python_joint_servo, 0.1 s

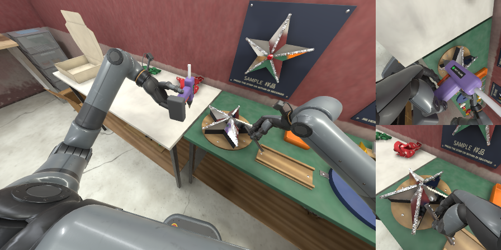R joints 20 61 -18 129 66 -81 67, 503 -175 914, -27 44 -86, 94 -7 -33, 3, tips 17 35 123, 24 55 125, 6 55 125, -13 49 120. L joints 28 46 2 112 110 -98 129, 509 138 1051, -16 -99 3, -7 4 100, 38, tips 17 -22 124, 27 -86 124, 6 -66 126, -14 -66 121. Torso joints 586. Base. Camera 127 18 1339, 65 15 -75, 23 -97 0
right.servo_j([0.354, 1.061, -0.315, 2.246, 1.157, -1.416, 1.165])
right.gripper.move(0.003)
right.move_thumb(0.017, 0.035, 0.123)
right.move_index(0.024, 0.055, 0.125)
right.move_middle(0.006, 0.055, 0.125)
right.move_ring(-0.013, 0.049, 0.120)
left.servo_j([0.483, 0.811, 0.034, 1.951, 1.913, -1.712, 2.259])
left.gripper.move(0.038)
left.move_thumb(0.017, -0.022, 0.124)
left.move_index(0.027, -0.086, 0.124)
left.move_middle(0.006, -0.066, 0.126)
left.move_ring(-0.014, -0.066, 0.121)
torso.move(0.586)
base.move(0.000, 0.000, 0.000)

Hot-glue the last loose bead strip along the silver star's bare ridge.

right.servo_j([0.253, 1.099, -0.225, 2.298, 1.158, -1.316, 1.014])
right.gripper.move(0.000)
right.move_thumb(0.018, 0.049, 0.118)
right.move_index(0.023, 0.046, 0.121)
right.move_middle(0.006, 0.049, 0.122)
right.move_ring(-0.013, 0.048, 0.120)
left.servo_j([0.482, 0.812, 0.035, 1.953, 1.913, -1.711, 2.260])
left.gripper.move(0.022)
left.move_thumb(0.018, -0.038, 0.120)
left.move_index(0.027, -0.078, 0.124)
left.move_middle(0.006, -0.053, 0.121)
